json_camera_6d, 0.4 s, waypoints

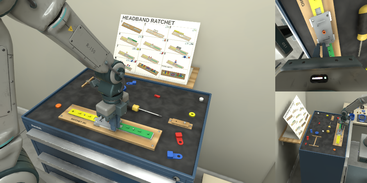R -79 122 703, 0 82 57, 58 -47 67, 8. Base. Camera 538, 0 -82 -57
{"arm": {"position": [-0.079, 0.122, 0.703], "rotation": [-0.812, -0.332, 0.479, 0.583, -0.466, 0.665], "gripper": 0.008}, "base": [0.000, 0.000, 0.000]}

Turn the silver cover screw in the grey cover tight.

{"arm": {"position": [-0.086, 0.123, 0.700], "rotation": [0.018, -0.570, 0.821, 1.000, 0.005, -0.018], "gripper": 0.000}, "base": [0.000, 0.000, 0.000]}
